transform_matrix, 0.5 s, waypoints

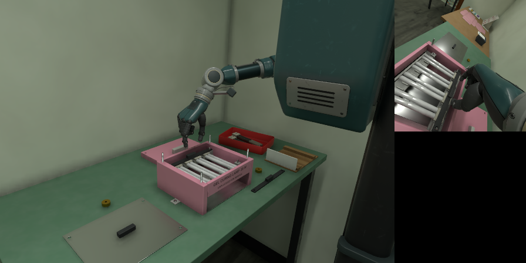R 461 -73 947, -1 0 -100, 6 100 0, 35, tips 15 12 124, 15 81 126, 6 43 74, -10 40 65, -21 38 59. Camera -114 592 1322, 60 -71 -36, -76 -65 3
matrix: -0.998 0.057 -0.013 0.461 0.057 0.998 0.004 -0.073 0.014 0.003 -1.000 0.947; gripper: 0.035; thumb: 0.015 0.012 0.124; index: 0.015 0.081 0.126; middle: 0.006 0.043 0.074; ring: -0.010 0.040 0.065; little: -0.021 0.038 0.059

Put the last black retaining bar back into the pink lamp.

matrix: -0.998 0.057 -0.014 0.367 0.057 0.998 0.004 -0.150 0.014 0.003 -1.000 0.987; gripper: 0.036; index: 0.015 0.082 0.126; ring: -0.010 0.040 0.066; little: -0.020 0.038 0.059
